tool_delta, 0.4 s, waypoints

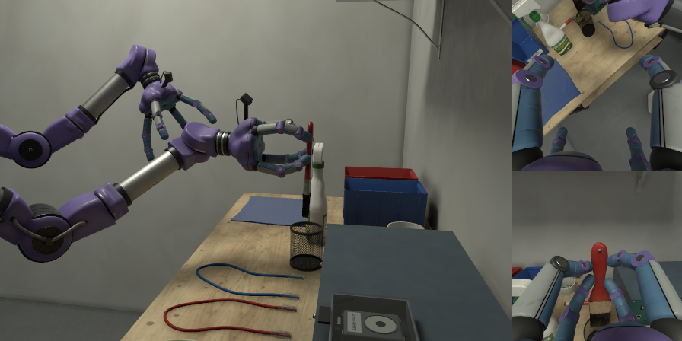R 115 178 1016, 97 2 -23, -17 71 -68, 34, tips 0 -22 177, 38 0 178, 2 31 177, -17 -1 177. L -221 194 1282, 47 82 -32, -24 -23 -94, 195, tips 0 110 179, 110 0 179, 0 -110 179, -110 0 179. Camera 471, 0 22 97, 100 0 0

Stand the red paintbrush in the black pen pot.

R452541504501501502485t500511494i480490490m491482491r516510490
